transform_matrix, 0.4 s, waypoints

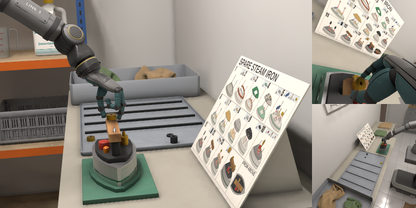R 507 44 151, -1 0 -100, 81 -59 -1, 19, tips 12 17 104, 12 62 105, 6 36 62. Base. Camera 453 -1154 467, 14 96 -24, 99 -15 -4
matrix: 0.591 0.807 -0.011 0.507 0.807 -0.591 -0.001 0.044 -0.007 -0.009 -1.000 0.151; gripper: 0.019; thumb: 0.012 0.017 0.104; index: 0.012 0.062 0.105; middle: 0.006 0.036 0.062
base: 0.000 0.000 0.000

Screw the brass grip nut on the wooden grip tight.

matrix: -0.093 0.996 -0.002 0.507 0.996 0.093 0.000 0.044 0.000 -0.002 -1.000 0.151; index: 0.013 0.062 0.105
